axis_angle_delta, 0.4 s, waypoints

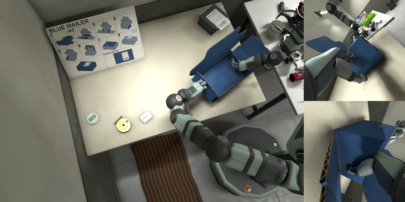R 487 -212 38, 72 -19 -67, 26 97 0, 0, tips 14 28 105, 17 39 104, 3 39 101, -10 38 100. L 542 72 125, -8 -34 -94, 22 91 -35, 63, tips 13 -1 105, 18 -77 106, 3 -77 105, -11 -78 102. Base. Camera 478 509 1291, 18 -22 -96, -80 -60 -1

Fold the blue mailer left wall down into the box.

right position: 0.0 -0.1 0.0; rotation: 0.52 -0.85 -0.06 0.3; gripper: 0.0; thumb: 0.1 1.7 -0.6; index: 0.0 -0.4 -0.2; middle: 0.1 -0.5 -0.3; ring: 0.1 -0.3 -0.2
left position: -1.4 -4.8 -0.5; rotation: 0.98 -0.08 0.17 0.9; gripper: 6.4; thumb: 0.0 0.0 0.0; index: 0.0 0.0 0.0; middle: 0.0 0.0 0.0; ring: 0.0 0.0 0.0
base: 0.0 0.0 -0.1
